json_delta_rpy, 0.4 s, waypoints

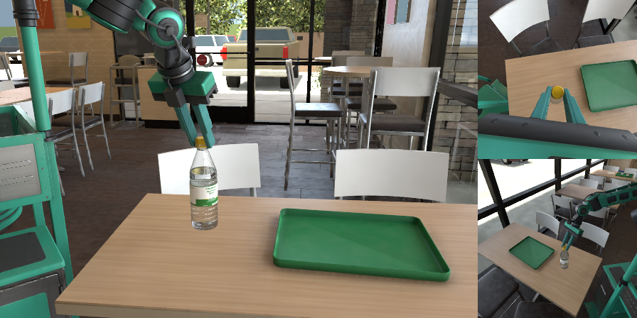R 396 507 992, -22 40 -89, 87 49 0, 30. Camera 1144 84 1212, -78 55 -30, 58 82 -1

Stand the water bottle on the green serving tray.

{"arm": {"position": {"x": 43.2, "y": 44.5, "z": 22.3}, "rotation": {"roll": 0.2, "pitch": 0.1, "yaw": -5.0}, "grip": 0.16}}
